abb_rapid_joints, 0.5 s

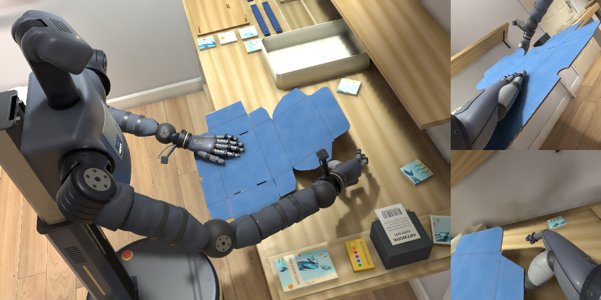R joints 47 12 -39 47 88 -32 10, 728 -25 860, 5 87 -50, 100 -6 0, 96, tips 14 -12 123, 23 106 124, 6 106 125, -10 40 66, -21 39 60. L joints -28 30 -16 109 69 -3 -56, 386 175 722, 51 -22 -83, -72 42 -55, 31, tips 56 -104 74, 26 -145 96, 4 -155 99, -18 -147 95, -40 -123 82. Torso joints 702. Base. Camera 350 -924 2030, 3 66 -75, 97 -19 -13
T_ROB_R: MoveAbsJ [46.9,11.9,-38.7,47.2,88.3,-31.9,10.3], vmax, fine, tool0;
T_ROB_R: g_MoveTo 96.0;
T_ROB_R: Set_thumb [13.6,-11.5,122.9];
T_ROB_R: Set_index [23.2,105.6,124.3];
T_ROB_R: Set_middle [5.9,106.3,125.3];
T_ROB_R: Set_ring [-9.7,40.3,65.8];
T_ROB_R: Set_little [-21.5,39.2,59.6];
T_ROB_L: MoveAbsJ [-28.2,30.3,-16.1,108.9,69.4,-3.3,-55.9], vmax, fine, tool0;
T_ROB_L: g_MoveTo 31.2;
T_ROB_L: Set_thumb [55.7,-103.9,74.2];
T_ROB_L: Set_index [26.3,-144.9,95.5];
T_ROB_L: Set_middle [3.6,-155.3,99.0];
T_ROB_L: Set_ring [-18.3,-147.2,94.8];
T_ROB_L: Set_little [-40.3,-123.5,82.1];
Set_torso [701.6];
Set_base [0.0,0.0,0.0];

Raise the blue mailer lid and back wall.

T_ROB_R: MoveAbsJ [47.1,11.8,-38.9,47.1,88.1,-31.8,10.6], vmax, fine, tool0;
T_ROB_R: Set_thumb [16.3,-9.7,123.2];
T_ROB_R: Set_index [23.3,105.6,124.3];
T_ROB_R: Set_middle [5.5,106.3,125.3];
T_ROB_R: Set_little [-21.0,39.0,59.5];
T_ROB_L: MoveAbsJ [-30.5,13.7,-0.5,113.8,51.7,-31.0,-47.6], vmax, fine, tool0;
T_ROB_L: g_MoveTo 17.9;
T_ROB_L: Set_thumb [55.6,-103.9,74.1];
T_ROB_L: Set_index [26.5,-142.6,97.6];
T_ROB_L: Set_middle [4.2,-152.8,102.0];
T_ROB_L: Set_ring [-17.0,-143.0,99.5];
T_ROB_L: Set_little [-40.4,-123.8,83.7];
